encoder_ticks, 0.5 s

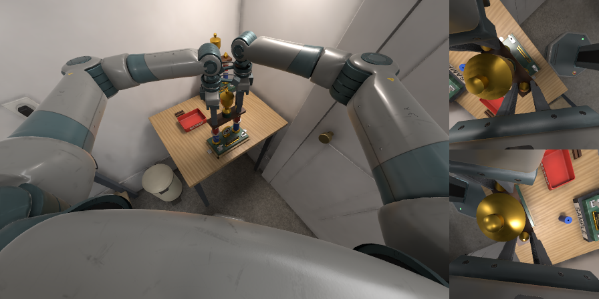R joints 86 7 -92 73 87 -86 -37, 665 41 218, -1 0 -100, 97 23 0, 34. L joints 78 33 -83 108 81 -94 -3, 570 137 218, 0 0 -100, -97 -23 0, 34. Torso joints 820. Base. Camera 124 13 729, 50 9 -86, 17 -99 0
3024,2123,1001,2881,3036,1066,1631,34,2941,2429,1103,3276,2967,984,2015,34,820,0,0,2048

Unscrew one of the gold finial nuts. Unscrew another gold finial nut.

3029,2123,995,2882,3042,1068,1512,0,2934,2429,1114,3276,2967,977,2132,0,820,0,0,2048
